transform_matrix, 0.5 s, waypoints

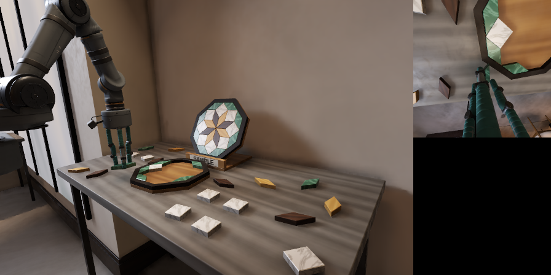R 449 -19 65, 0 1 -100, 63 -77 -1, 41. Base. Camera 76 -834 317, 70 68 -21, 69 -72 -6
matrix: 0.774 0.634 -0.002 0.449 0.634 -0.774 0.006 -0.019 0.002 -0.006 -1.000 0.065; gripper: 0.041
base: 0.000 0.000 0.000

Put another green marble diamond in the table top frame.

matrix: 0.965 0.263 0.002 0.474 0.263 -0.965 0.000 -0.155 0.001 0.001 -1.000 0.068; gripper: 0.038
